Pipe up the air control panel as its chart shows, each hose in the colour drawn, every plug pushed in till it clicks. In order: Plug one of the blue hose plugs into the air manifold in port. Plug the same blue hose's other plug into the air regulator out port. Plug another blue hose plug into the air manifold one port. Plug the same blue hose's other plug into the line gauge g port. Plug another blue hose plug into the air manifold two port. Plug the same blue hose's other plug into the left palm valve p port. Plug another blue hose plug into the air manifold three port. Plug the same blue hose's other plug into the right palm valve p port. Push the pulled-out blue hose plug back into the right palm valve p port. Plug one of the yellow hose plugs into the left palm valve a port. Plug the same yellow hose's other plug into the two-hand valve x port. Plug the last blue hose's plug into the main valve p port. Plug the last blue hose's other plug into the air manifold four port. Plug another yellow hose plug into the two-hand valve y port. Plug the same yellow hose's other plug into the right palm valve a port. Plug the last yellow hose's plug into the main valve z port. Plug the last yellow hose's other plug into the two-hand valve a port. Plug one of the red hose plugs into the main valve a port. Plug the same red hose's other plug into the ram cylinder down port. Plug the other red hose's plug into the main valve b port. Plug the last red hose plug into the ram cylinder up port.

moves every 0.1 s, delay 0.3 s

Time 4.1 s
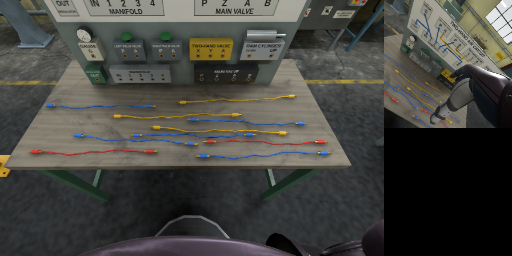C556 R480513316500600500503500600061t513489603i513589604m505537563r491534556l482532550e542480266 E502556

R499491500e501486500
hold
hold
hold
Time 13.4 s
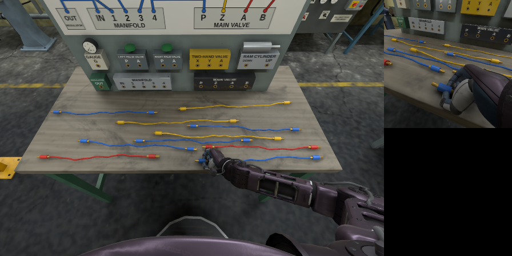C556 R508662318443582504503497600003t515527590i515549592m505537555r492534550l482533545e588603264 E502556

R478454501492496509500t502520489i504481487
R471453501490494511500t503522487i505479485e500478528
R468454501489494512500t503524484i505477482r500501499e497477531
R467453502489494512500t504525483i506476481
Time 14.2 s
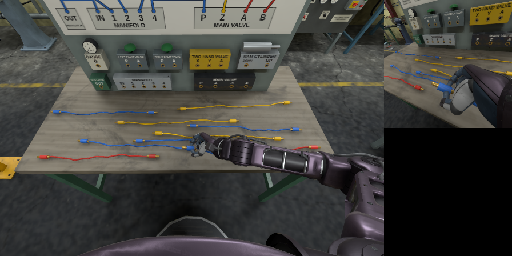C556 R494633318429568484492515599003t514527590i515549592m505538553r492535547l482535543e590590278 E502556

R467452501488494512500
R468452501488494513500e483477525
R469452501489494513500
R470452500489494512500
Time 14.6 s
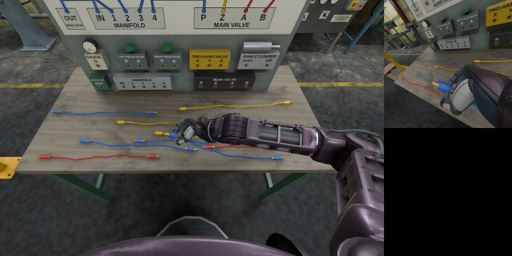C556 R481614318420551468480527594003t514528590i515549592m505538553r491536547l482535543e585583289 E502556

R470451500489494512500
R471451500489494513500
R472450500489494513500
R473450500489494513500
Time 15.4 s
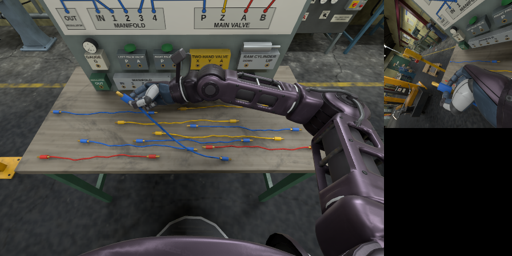C556 R458573318417509445453543577003t514528590i515549592m505538553r491536547l482535543e569571304 E502556

R474452499489495512500e467497509
R483470499493497508500e478499505
R493488499
hold
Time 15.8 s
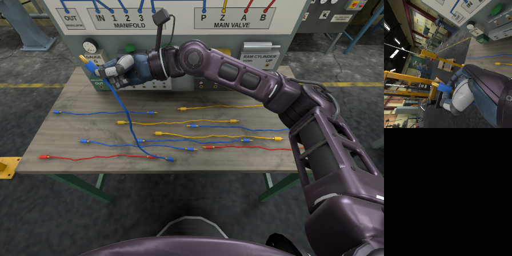C556 R448552318423485438439545565003t514528590i515549592m505538553r491536547l482535543e556570309 E502556

hold
hold
hold
hold
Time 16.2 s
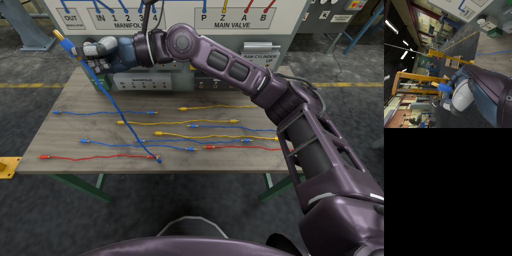C556 R444544318426476437434544561003t514528590i515549592m505538553r491536547l482535543e551570310 E502556

R498500498
hold
hold
R499500498
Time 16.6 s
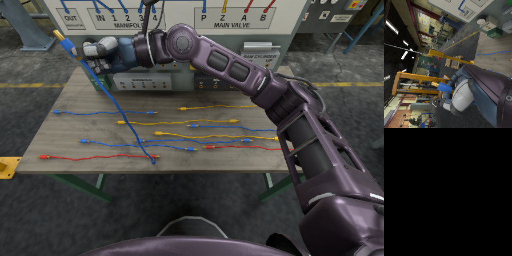C556 R444544318426476437434544561003t514528590i515549592m505538553r491536547l482535543e551570310 E502556

hold
hold
hold
B501504500
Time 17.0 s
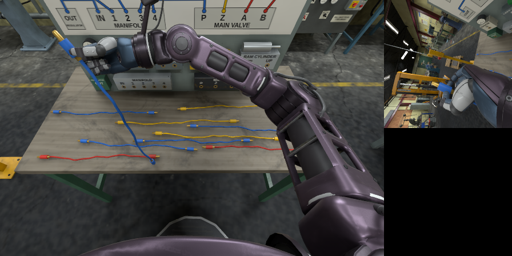C556 R443544318426476437434544561003t514528590i515549592m505538553r491536547l482535543e551570310 E502556

B503511500
B505520500
B507528501
B509536501
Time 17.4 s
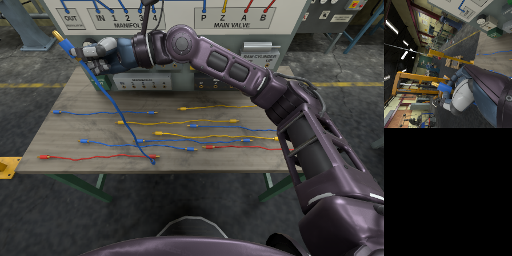C556 R443544318426476437434544561003t514528590i515549592m505538553r491536547l482535543e550570310 E502556

B511543501
B513550501
B514556501
B515561501
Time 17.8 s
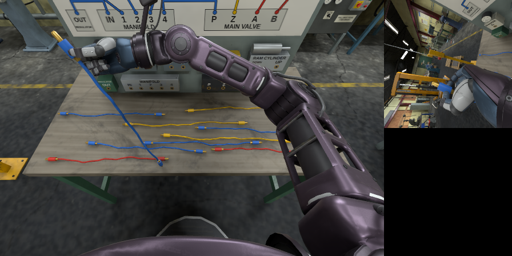C556 R443544318426476437434544561003t514528590i515549592m505538553r491536547l482535543e550570310 E502556

B516564501
B517567502
B518568502
B518569502
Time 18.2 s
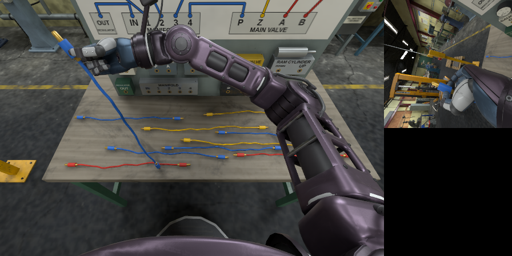C556 R443544318426476437434544561003t514528590i515549592m505538553r491536547l482535543e550570310 E502556

B517568501
B516566501
B516564501
B515560501
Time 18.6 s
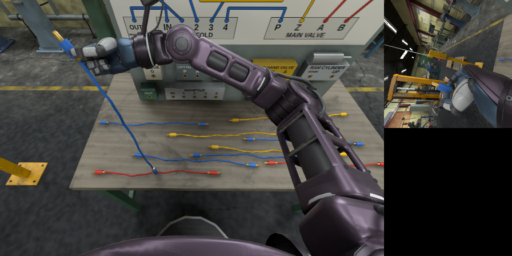C556 R443544318426476437434544561003t514528590i515549592m505538553r491536547l482535543e551570310 E502556

B514556501
B513550501
B512543501
B509536501
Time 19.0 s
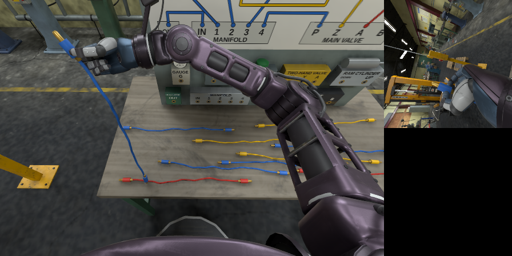C556 R444544318426476437434544561003t514528590i515549592m505538553r491536547l482535543e551570310 E502556

B507528501
B505520501
B503510500
hold
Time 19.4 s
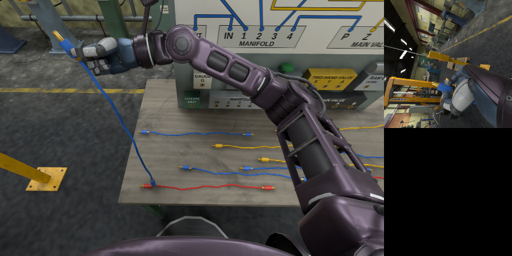C557 R444545317426476437434544561003t514528590i515549592m505538553r491536547l482535543e552570309 E502556

hold
hold
hold
hold
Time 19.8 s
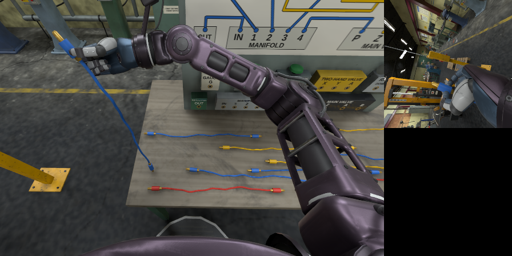C557 R444544317426476437434544561003t514528590i515549592m505538553r491536547l482535543e552570310 E502556

hold
hold
hold
hold
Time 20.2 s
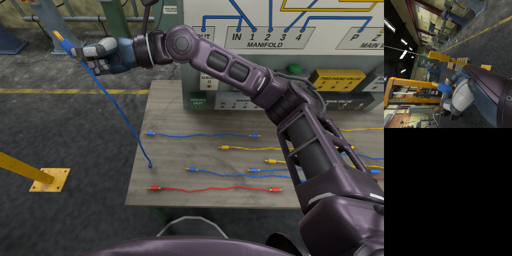C556 R443544318426476437434544561003t514528590i515549592m505538553r491536547l482535543e551570310 E502556

R488499492
R476499485500499500500
R469499480
R474500483i506477482
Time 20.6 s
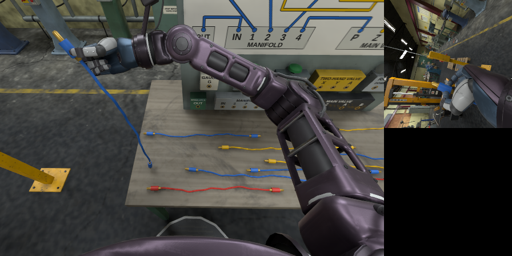C556 R443544318426476437434544561003t514528590i515549592m505538553r491536547l482535543e551570310 E502556

R503501496495504498500
R534503511490508497500
R554504520487511497500
R557507520486511497500e555493486
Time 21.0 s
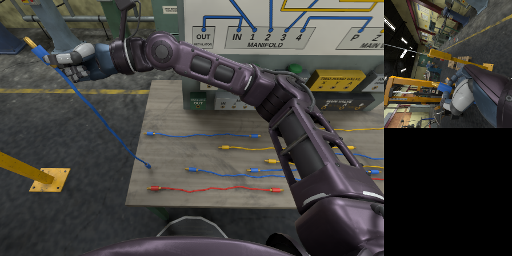C556 R434544312427476436433544560003t514528590i515549592m505538553r491536547l482535543e544567312 E502556

R554511519486510496500
R551516518486510496500
R549521517486510496500
R548524517486511496500
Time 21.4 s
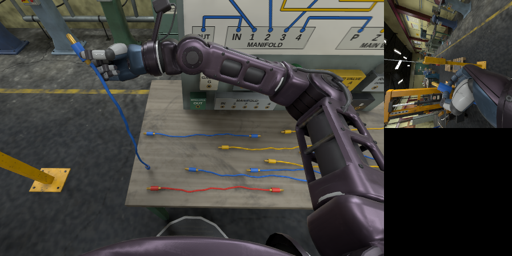C556 R450546318418469451443556560003t514528590i515549592m505538553r491536547l482535543e562564308 E502556

R547528516486511496500
R545531515487510496500
R542533514487510496500
R541534514487510496500
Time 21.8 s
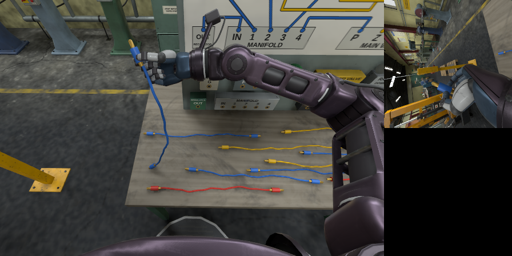C556 R471553326411466470455570555003t514528590i515549592m505538553r491536547l482535543e580565299 E502556

R540537513486511496500
R539539512486511496500
R537542511486511496500e517504477
R534543510487510497500e513503481
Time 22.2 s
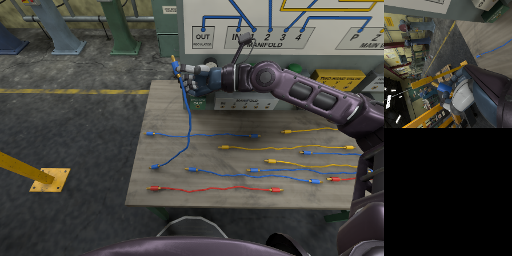C556 R489567333406467490466582547003t514528590i515549592m505538553r491536547l482535543e592569288 E502556

R531546511487511496500e509506484
R528547511487511496500e506507487
R526549510486511496500
R524549510486511496500
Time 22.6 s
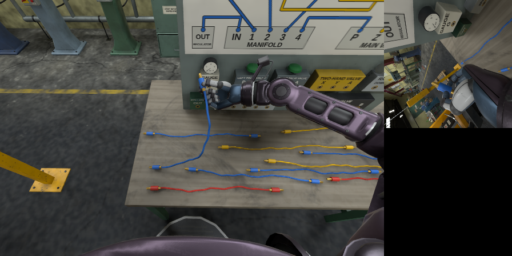C556 R504583339405471510476591534003t514528590i515549592m505538553r491536547l482535543e599571279 E502556

R521552510486511496500
R519553510486511496500
R517553510486511496500
R516552510487510496500
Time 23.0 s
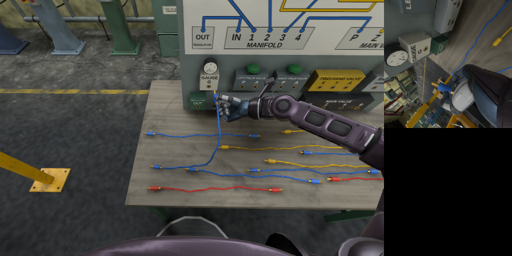C556 R515603344406480529485597519003t514528590i515549592m505538553r491536547l482535543e600575275 E502556

R515550511487510496500
R513548513488510496500
R510539517490509497500
R508532520491507497500
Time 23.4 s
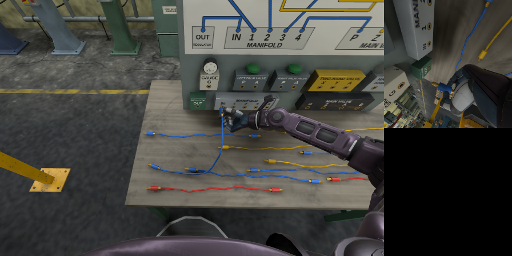C556 R523625349411491545491600503003t514528590i515549592m505538553r491536547l482535543e597580275 E502556

R504521526493505498500e479507520
R501513528495504498500
R499506519
hold
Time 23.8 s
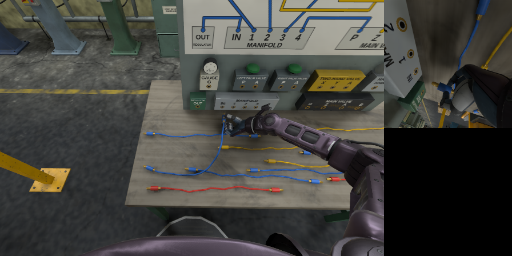C556 R528642355417502555494599489003t514528590i515549592m505538553r491536547l482535543e591586279 E502556

hold
hold
hold
R499499500
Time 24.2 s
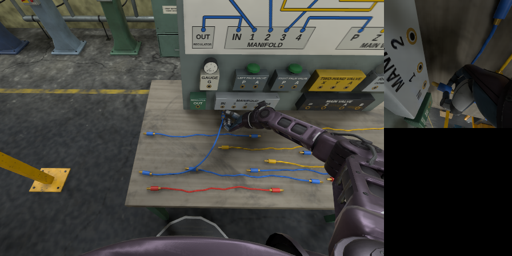C557 R529646363419505558495599484003t514528590i515549592m505538553r491536547l482535543e585588285 E502556

R498499500
R496497503
R493495507
R494496508
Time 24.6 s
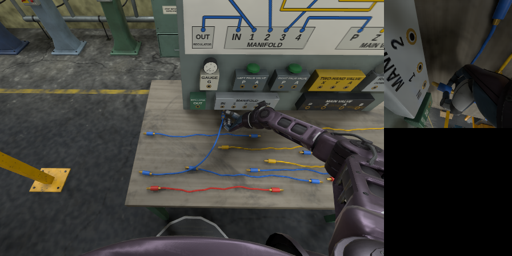C556 R529646363419505558495599484003t514528590i515549592m505538553r491536547l482535543e585587285 E502556

R496498508
R499499507
R499499506
R499499504
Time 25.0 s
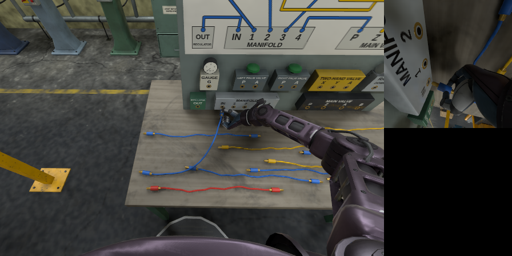C556 R527644366419505558495599484003t514528590i515549592m505538553r491536547l482535543e583587287 E502556

hold
hold
hold
hold
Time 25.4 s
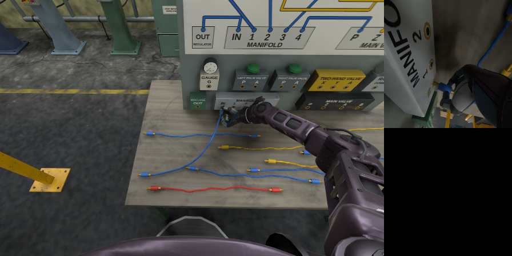C556 R527644368419506558495599484003t514528590i515549592m505538553r491536547l482535543e581588288 E502556

R502500501502500500500
R505501502504500500500
R507502503505501500500
R508502504504501500500
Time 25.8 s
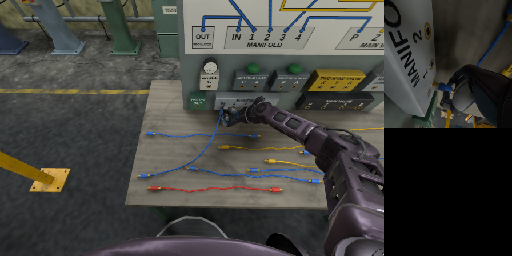C556 R527644368419505558495599484003t514528590i515549592m505538553r491536547l482535543e581588289 E502556

R506500506
R503500507i506476481
R501499509499500499500
R501499509498500499500
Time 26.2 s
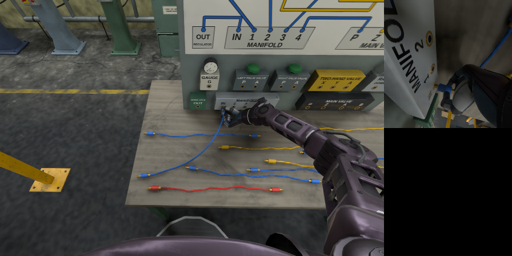C556 R530645369419502558495599490003t513528590i515549592m505538553r491536547l482535543e581590287 E502556

R502498511497501500500
R501498512497501500500
R501498512497501500500
R502499511497501500500
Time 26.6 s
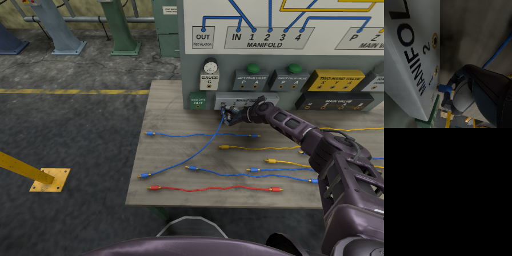C556 R530646371418504557496599487003t512528590i515549592m505538553r491536547l482535543e579590290 E502556

hold
hold
hold
R501499503504501499500
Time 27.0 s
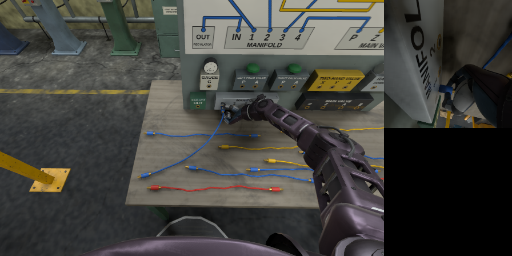C556 R530646373418506557495598483003t510528590i515549592m505538553r491536547l482535543e576590292 E502556

R501499497506501499500
R501499495505501500500
hold
R501498496
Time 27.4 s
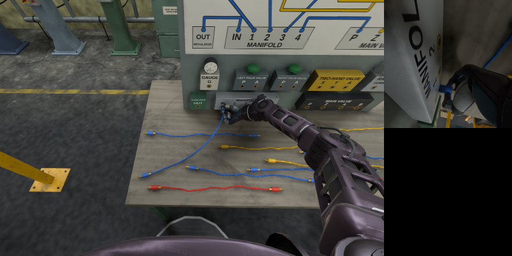C556 R530646372419505558496599486003t511528590i515549592m505538553r491536547l482535543e577590291 E502556

hold
hold
hold
R502499497t505523484i506477483m500500501r500500501
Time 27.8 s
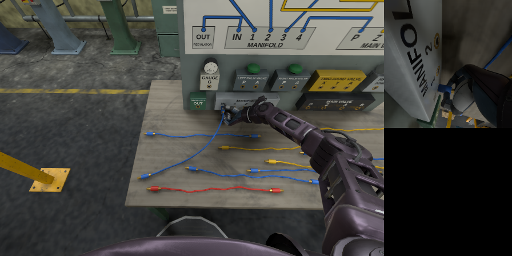C557 R530645370419503558495599489003t513528591i515549592m505538553r491536547l482535543e579590288 E502556

Rt503512493i503489492m500499504r501498502l501498502
Rt501497499i499505498m500501506r500499505l500499504
Rt501491501i499511499m500499508r500499507l500499504
Rt501489501i499511499m500500505r500500507
Rt500493501m500499503r500500505
Rt500498499i500502500r500500502l500500501
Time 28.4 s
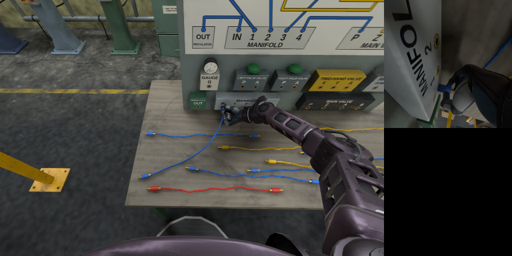C557 R530645370419503558495599489004t513527591i515551592m505537556r492534549l482534545e580590288 E502556

Rm500500501l500500501
R505499495l500500501
R515498488501499499500l501500501
R520494480503497498500
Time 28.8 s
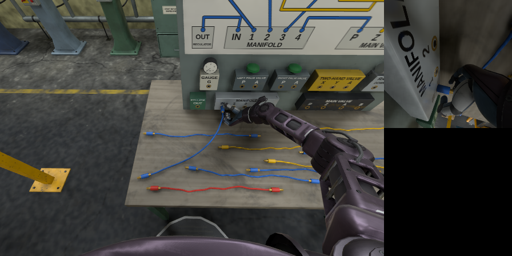C556 R530645370419503559495599489018t514518591i514561591m505536562r492534556l482533547e580590288 E502556

R516489473507494495500l500500501
R508485470510491493500l500500501
R501485468512488492500
R496487469512487491500e521485484
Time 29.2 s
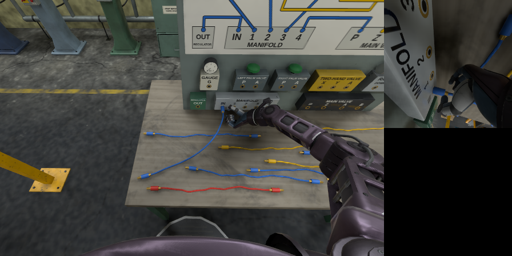C556 R535645366418503557497599490018t514518590i514561591m505537562r492534556l482533549e585589284 E502556

R492489471513487491500
R488492472513488491500
R485495473513488491500
R483498474513487491500
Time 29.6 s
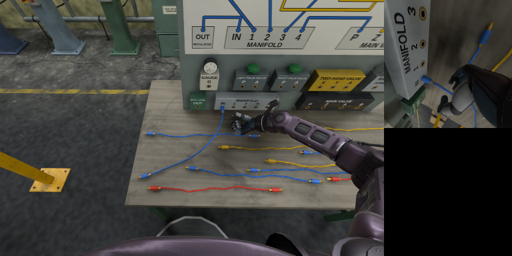C556 R536639354411505546508600505018t514518590i514561591m505537562r492534556l482533550e595584276 E502556

R481500476513487491500
R478501478513487491500
R477501479513488491500
R475502479512488490500
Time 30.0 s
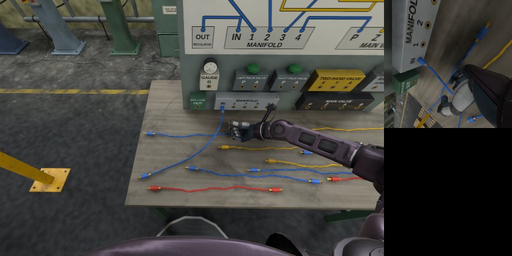C556 R531637343406509532518595525018t514518590i514561591m505537562r492534556l482533550e599580272 E502556

R474502480512488490500
R474502482513488491500
R473502483513487491500
R473503484514487490500
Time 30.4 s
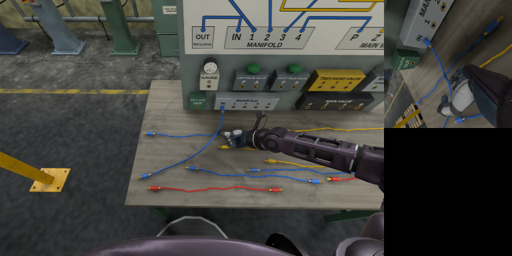C556 R523638334403518518524586545018t514518590i514561591m505537562r492534556l482533550e600579273 E502556

R472503485513488490500
R471503486513488491500
R471502487513488491500
R471502487513488491500e487512507
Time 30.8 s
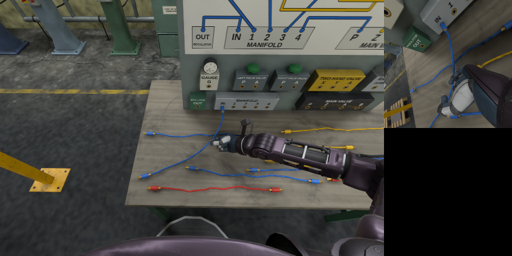C556 R512640327404528505525573563018t514518590i514561591m505537562r492534556l482533550e597585272 E502556

R471502488513488491500
R470502489513488491500
R470503489513488490500
R470503489513488490500
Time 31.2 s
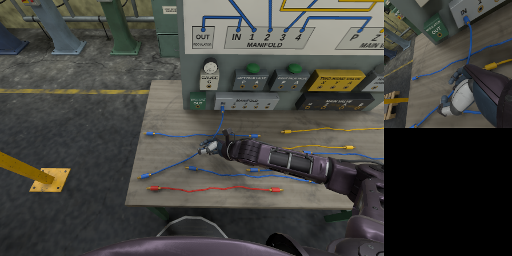C556 R502641321409540495521557579018t514518590i514561591m505537562r492534556l482533550e592592273 E502556

R470503489513488491500
R469502489513488491500
R470502488513488491500e478508514
R470502489512488490500
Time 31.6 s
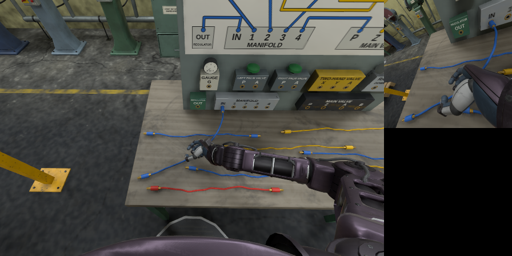C556 R490643317416554489513539591018t514518590i514561591m505537562r492534556l482533550e585597277 E502556

R470503489513487490500
R470504488513487490500
R471504487513488491500
R471509488512488491500
